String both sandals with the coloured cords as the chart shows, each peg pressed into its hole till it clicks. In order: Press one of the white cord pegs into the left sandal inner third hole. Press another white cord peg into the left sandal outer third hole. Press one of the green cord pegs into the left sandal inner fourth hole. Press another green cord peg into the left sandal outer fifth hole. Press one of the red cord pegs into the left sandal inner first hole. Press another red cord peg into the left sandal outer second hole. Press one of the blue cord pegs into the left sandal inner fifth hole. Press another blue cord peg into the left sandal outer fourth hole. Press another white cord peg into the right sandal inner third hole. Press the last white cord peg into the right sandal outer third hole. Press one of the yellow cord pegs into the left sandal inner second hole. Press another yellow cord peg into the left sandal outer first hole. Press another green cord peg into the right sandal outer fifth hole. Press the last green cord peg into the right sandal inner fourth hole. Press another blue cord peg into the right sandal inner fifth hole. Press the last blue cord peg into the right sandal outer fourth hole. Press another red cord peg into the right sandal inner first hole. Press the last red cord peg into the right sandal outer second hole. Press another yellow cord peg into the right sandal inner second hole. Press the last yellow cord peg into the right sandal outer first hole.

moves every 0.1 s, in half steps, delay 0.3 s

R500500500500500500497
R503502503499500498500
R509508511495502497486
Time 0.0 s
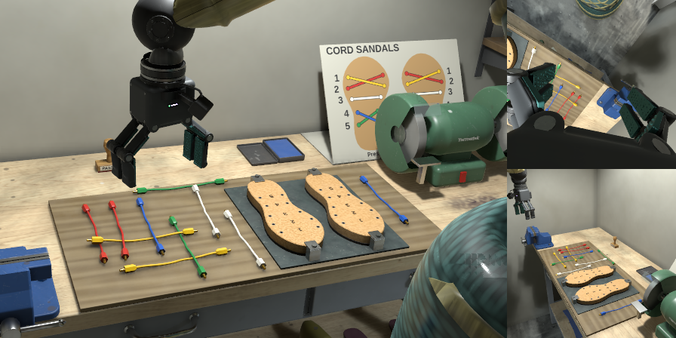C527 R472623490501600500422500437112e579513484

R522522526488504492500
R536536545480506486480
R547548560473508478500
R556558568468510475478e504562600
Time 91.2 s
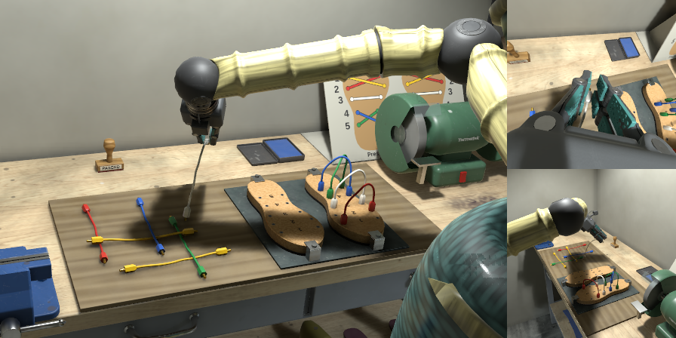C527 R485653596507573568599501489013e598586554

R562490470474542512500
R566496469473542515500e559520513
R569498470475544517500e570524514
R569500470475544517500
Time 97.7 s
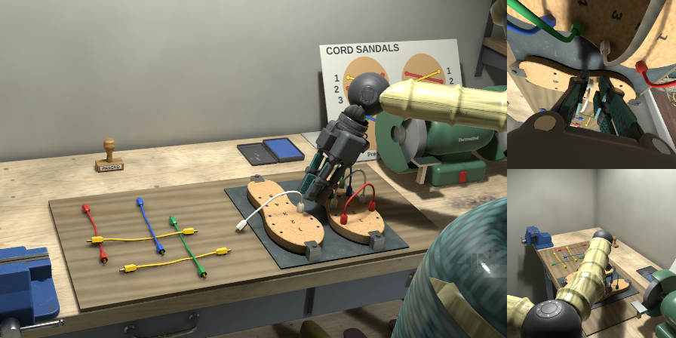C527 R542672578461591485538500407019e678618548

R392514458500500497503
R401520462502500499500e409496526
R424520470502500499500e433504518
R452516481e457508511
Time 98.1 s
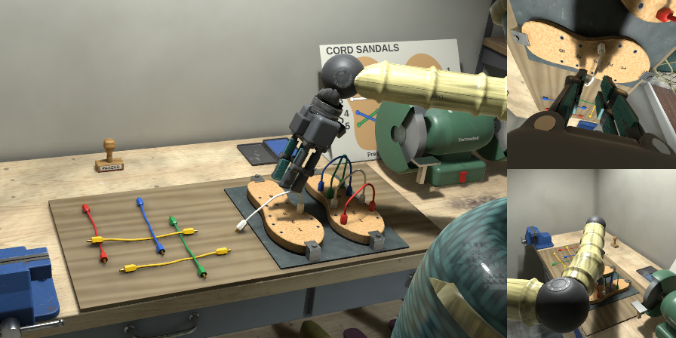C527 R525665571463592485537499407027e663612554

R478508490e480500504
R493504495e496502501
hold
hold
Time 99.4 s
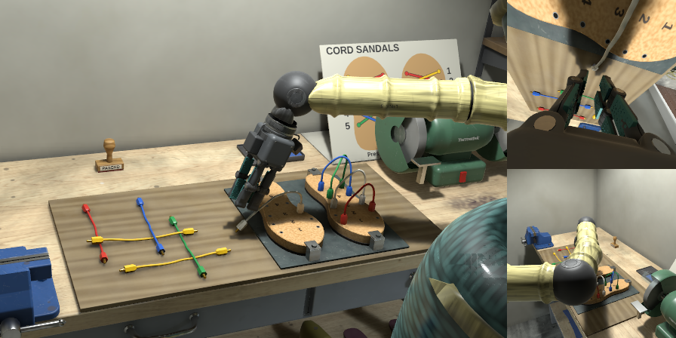C527 R506674564465592485538500407023e646613559

R495524497
R497514497
R499506498
hold
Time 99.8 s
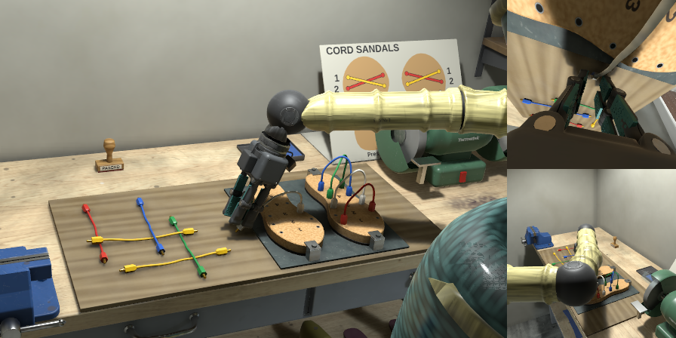C527 R505682563465592485539499408023e643616560

R499500498500500500477
hold
hold
hold
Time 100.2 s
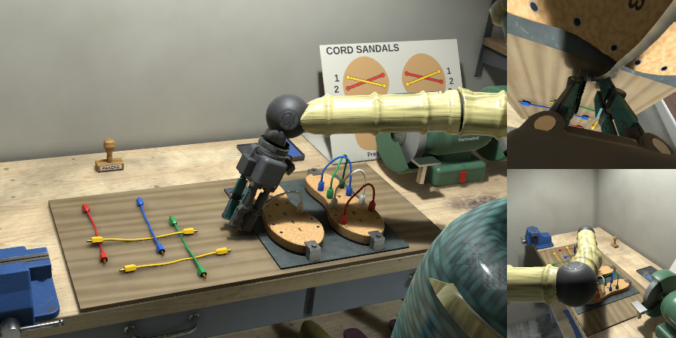C527 R504684563465592485539500408023e643617560

hold
hold
R500490500502500496500
R503478500504500489500
R502462499512500477500
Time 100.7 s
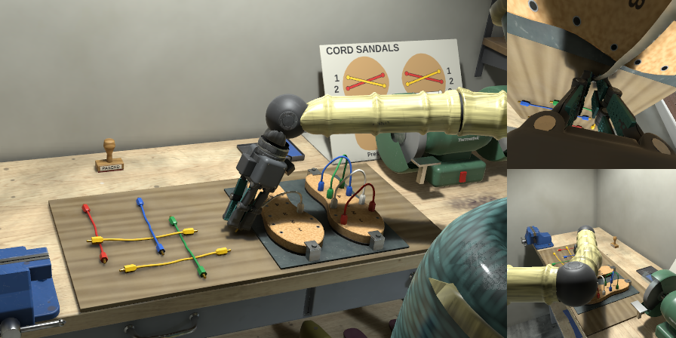C527 R504684563465592485539500408013e643617560

R502454499517500464500e439448503
R506454500519502457500e426442500
R514464504519502452500e421440497
R526478509522502449500e424446494
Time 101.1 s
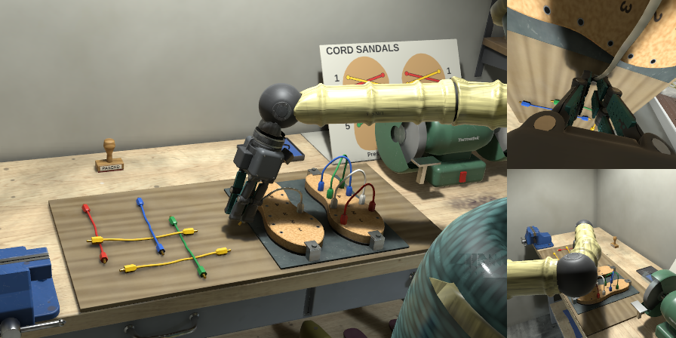C527 R505679563476597490539500408013e639612560

R535492512522500449500
R536506511519500457500
R532512512515500466500
R522516507510500478500
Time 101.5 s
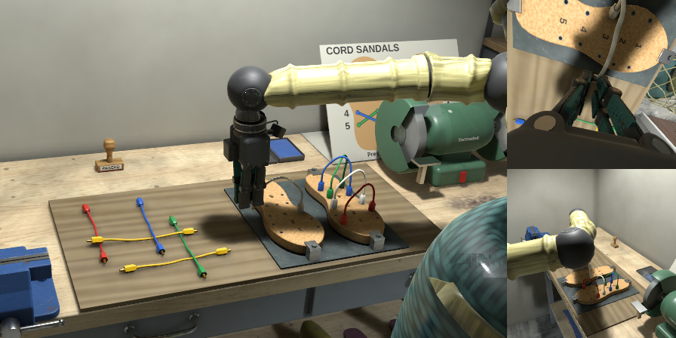C527 R509673564510599504538500407013e624601559

R512514505504500489500
R507508502502500496500
hold
hold
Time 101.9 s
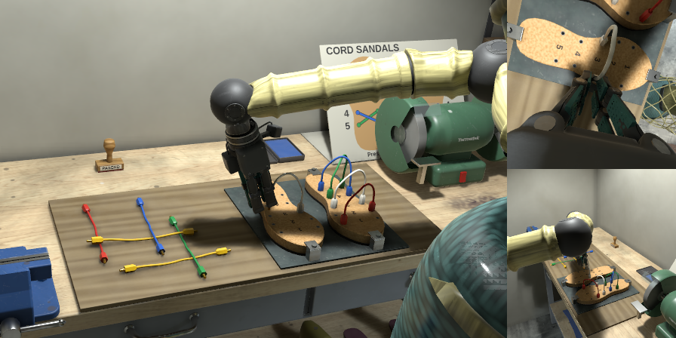C527 R515676567531594513538500408013e615596558

hold
hold
hold
hold
R499504498
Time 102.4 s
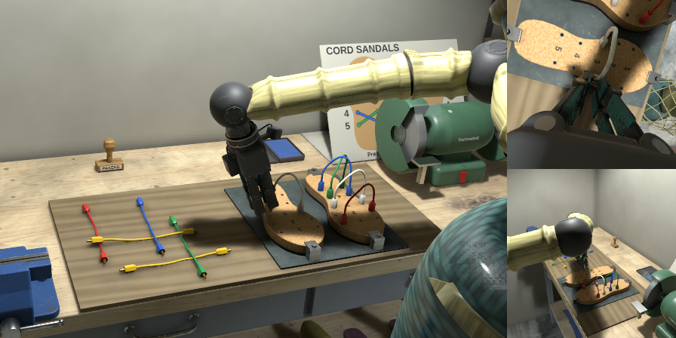C527 R516676567532594513538500408013e614596558

R497508497
R497510497
R499508498
R500508500
R500508500
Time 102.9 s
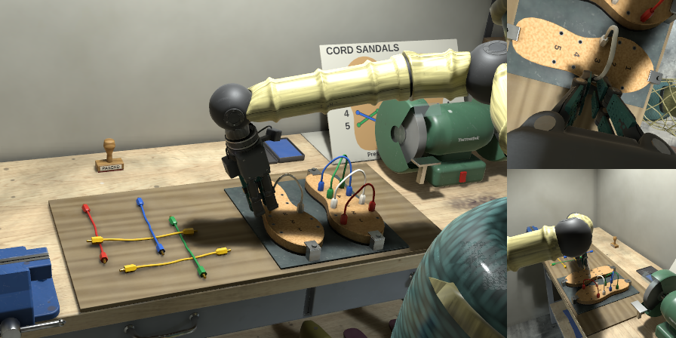C527 R515678567532594513538500408013e614597558

R499510498
R499510498
hold
hold
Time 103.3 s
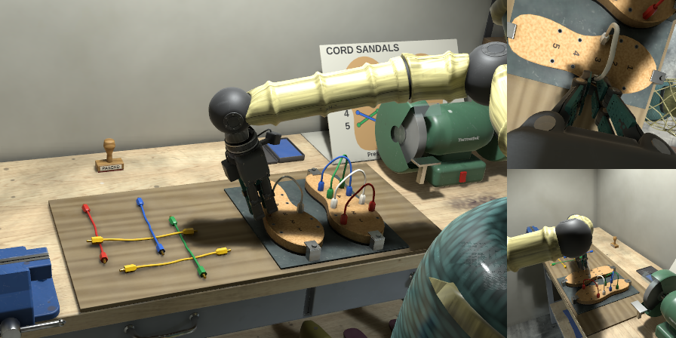C527 R515679567532594513538500407013e613597559

hold
R500512500
R500518500
R500518500
R500520500
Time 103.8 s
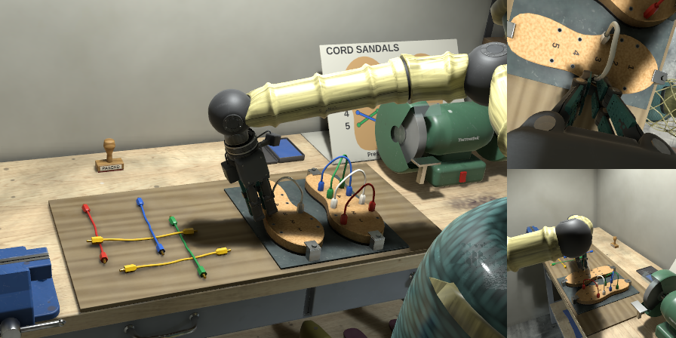C527 R515680567532594514538500408013e613597559

R500520500
hold
hold
R500508500498500501510
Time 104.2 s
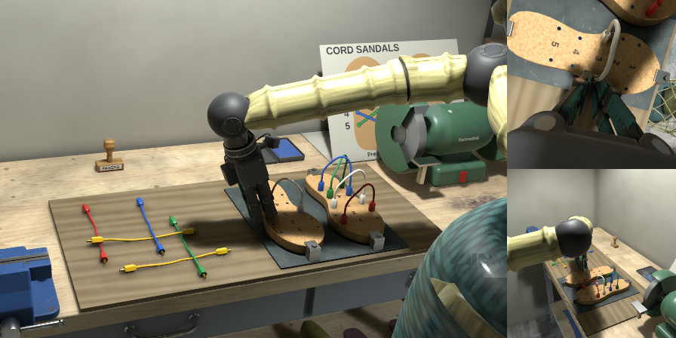C527 R515681567533593514538501408013e612598559

R500504500498500501506
R500502500
R502494499
R497484497
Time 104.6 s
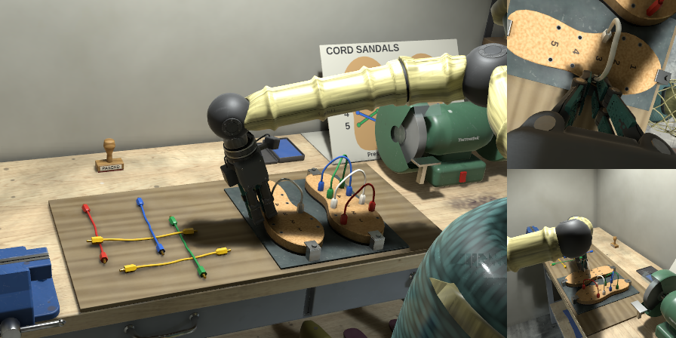C527 R515682567533593514538500408013e612598559

R495474497500498500500
R490456495500488497500e496482495
R489442491503476495500e492476494
R484440487505464493500
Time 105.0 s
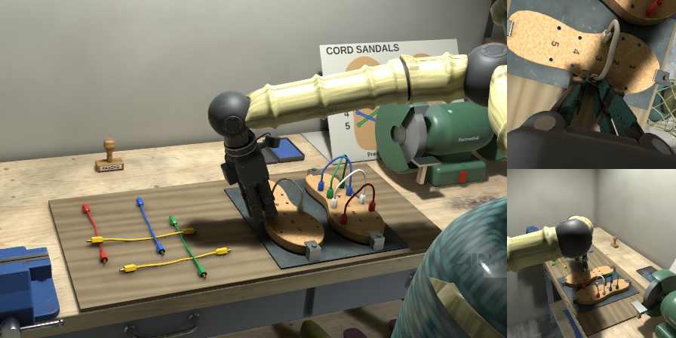C527 R515680566532594514538500408019e613598559

R481448484506456489500
R477458480508452488500
R472464477509450489503
R469472474509450492503
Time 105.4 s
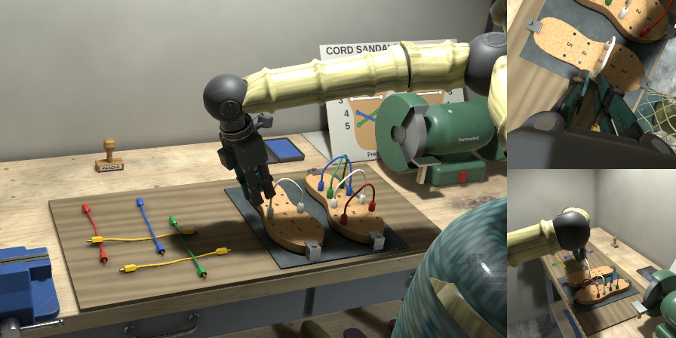C527 R513670565532592521553501415019e611592557

R465480469510450494504
R463488466510450494500e477484491
R461494465512450495503e481488493
R464498465513450497500e483488493
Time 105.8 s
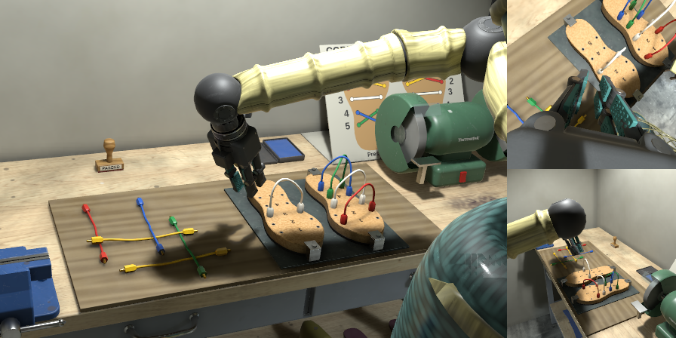C527 R506661559526588540583500445025e607585555

R464500465513450497504e488490495
R464500468511450498500
R464502468513450500503
R466500466513452502500
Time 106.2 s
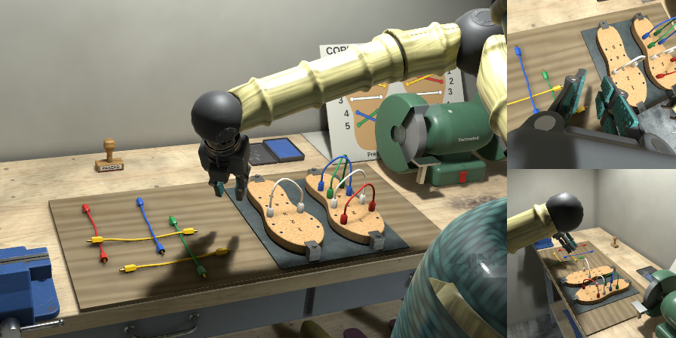C527 R498660552511582556598500480031e602581553

R464500468513450502504
R464500468511450504500
R465502469510450505500
R465502469511450506500
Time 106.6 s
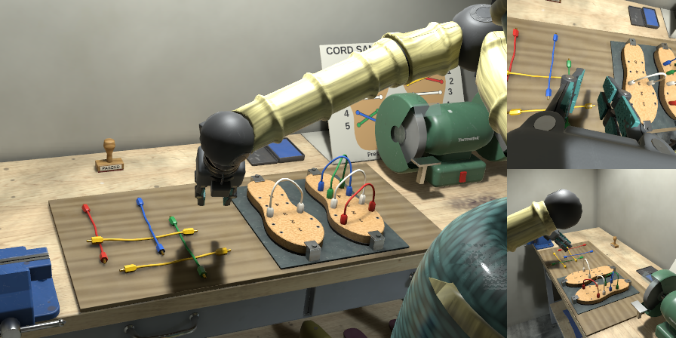C527 R491660545492577563599500513035e601579552

R465502472512450508500
R464502470511448509500
R464502470508448509503
R466502473506450510500
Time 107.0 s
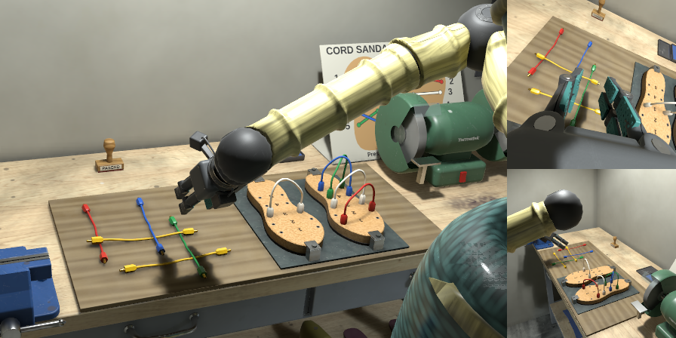C527 R482661537462569561585499553040e604579552

R465504475505450512500
R463508476505448512500
R463512476506448513500
R465518478503450513500
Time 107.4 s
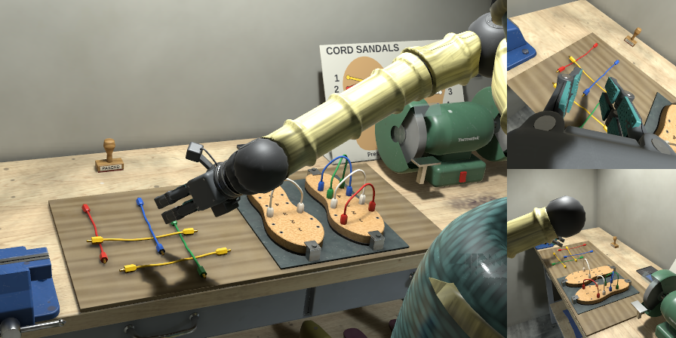C527 R474661531437562546559499581043e610582554

R467524481502450514500
R470532484500448516500
R475540490499448514500
R481546493498450513500
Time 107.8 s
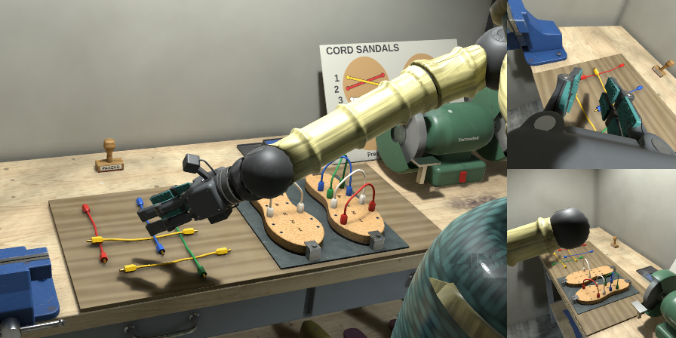C527 R467664526421556525529499596043e616589557

R483546493498454513500
R486540496498466510500
R492532499497480505500
R496518498497490503500
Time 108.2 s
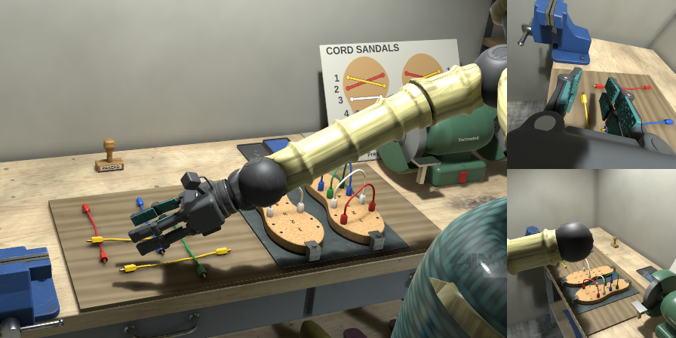C527 R461673523412546489487500599043e618598559

hold
hold
hold
hold
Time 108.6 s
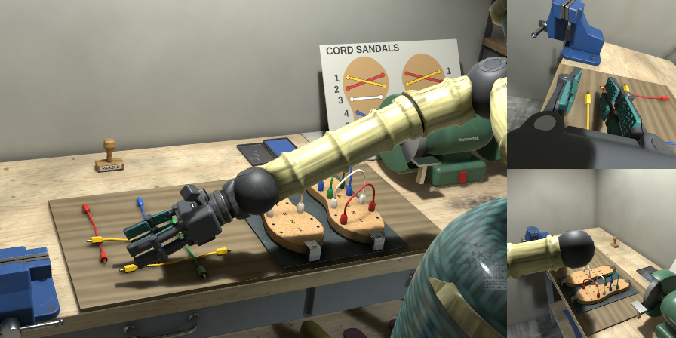C527 R460679522413542476473500596043e617604560

hold
R498504501500494500492
R498510501500486500483
R495518504500480500500
R494524505500480500500
R491526502500486500500
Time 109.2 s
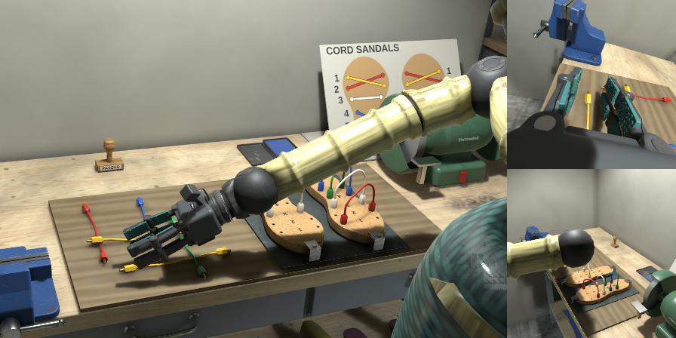C527 R460679522414542473470500595039e616604560

R489524499
R489516499
R493508501
R497504500
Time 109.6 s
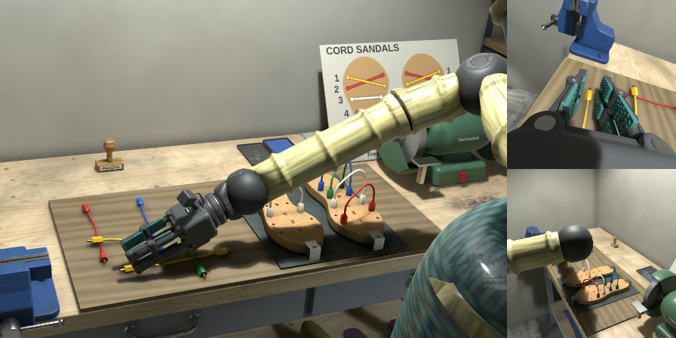C527 R458684523417542463459500591026e611603559

hold
R499502498500500500490
R499502498500500500490
R499502498500500500480
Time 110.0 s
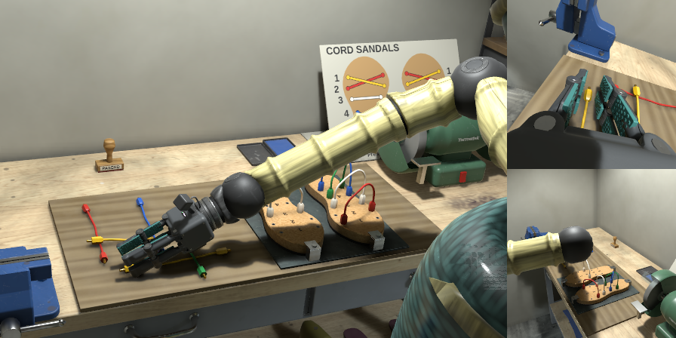C527 R457686523417542463459500591026e609605560

hold
hold
hold
hold
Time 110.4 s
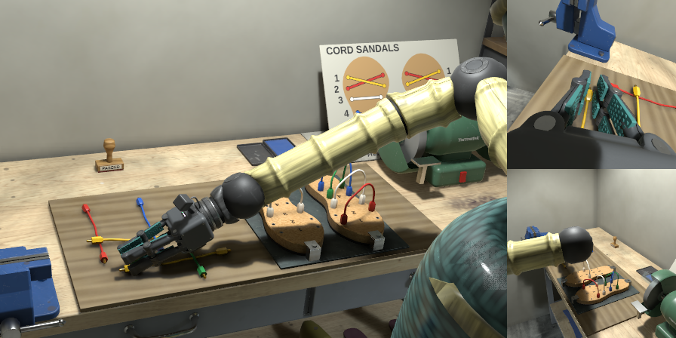C527 R457686523417542463459500591014e609605560

hold
R503486500
R506466500500500497500
R508432503503500492500e500410482
R510404505506498489500e498378470
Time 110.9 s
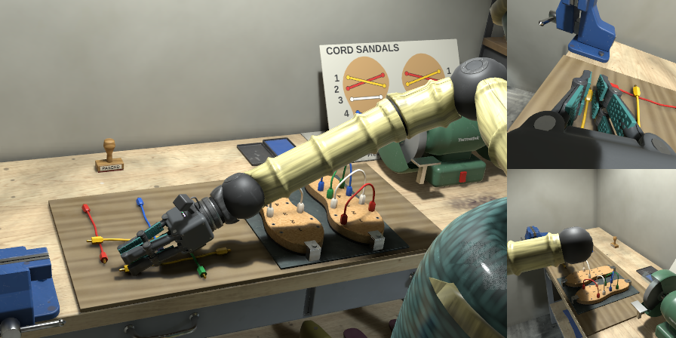C527 R457686523417542463459500591013e609605560

R510392505508498485500e495356457
R510390505508498482500e494356447
R511390506508498482500e500366442
R516388510507498481500e503372436
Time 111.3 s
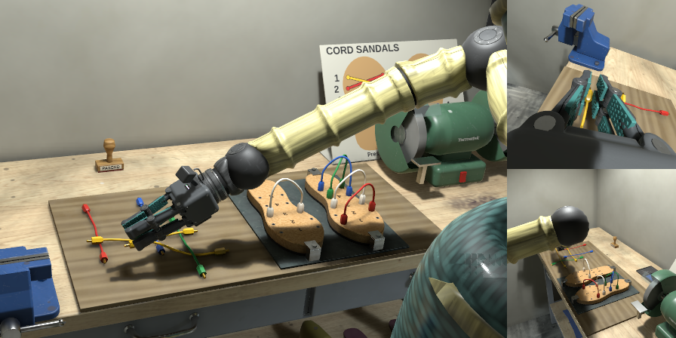C527 R459670524420547463458500591013e610589556

R530390516509496479500e509374428
R547398523510496478500e521380424
R566420533511498480500e534400429
R583444544511498480500e543422439
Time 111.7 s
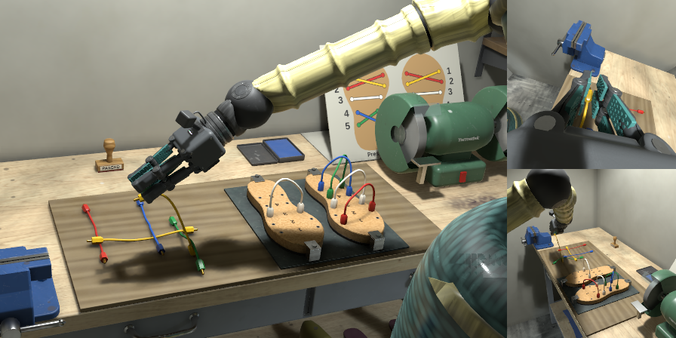C527 R462649526426558465457501590013e611561545

R595468552510498478500e548442451
R601484556510498478500e547454459
R602494554512496477500e544462462
R604496553512496477500e540466463
